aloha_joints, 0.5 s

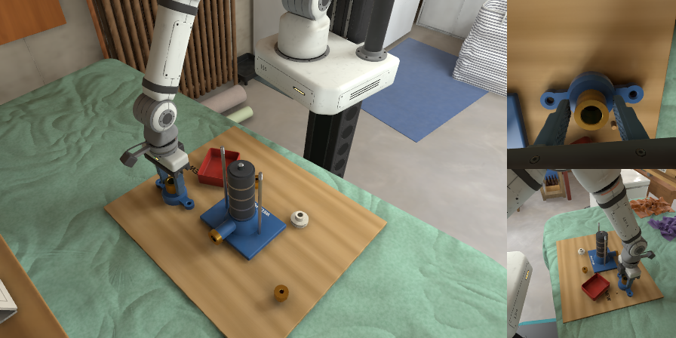R joints -12 51 101 0 28 0, 587 111 849, 0 0 -100, 20 -98 0, 49. Torso joints 591. Camera 814 734 1538, -43 -56 -71, -79 61 0
[-0.208, 0.891, 1.768, 0.001, 0.487, 0.001, 0.44, 0.591]

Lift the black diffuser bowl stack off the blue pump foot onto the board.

[-0.212, 0.768, 1.830, 0.000, 0.516, 0.006, 0.64, 0.591]
